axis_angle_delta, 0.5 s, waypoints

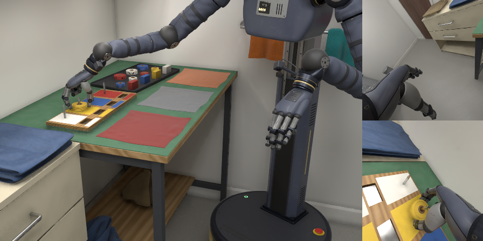R 611 -503 40, -1 0 -100, 83 -56 -1, 50, tips 15 12 124, 24 77 125, 6 77 125, -10 43 56, -22 42 51. L 454 287 114, 0 0 -100, -100 0 0, 96, tips 15 12 123, 21 -106 124, 4 -106 125, -13 -107 122, -28 -104 102. Base. Camera 1400 845 596, -65 -66 -38, -71 70 0

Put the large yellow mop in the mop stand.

right position: 0.0 0.0 -0.2; gripper: 3.6; thumb: 0.1 0.6 0.0; index: 0.0 -0.3 0.0; middle: 0.0 -0.3 0.0; ring: 0.0 0.0 0.0; little: 0.0 0.0 0.0
left position: 0.0 0.0 0.0
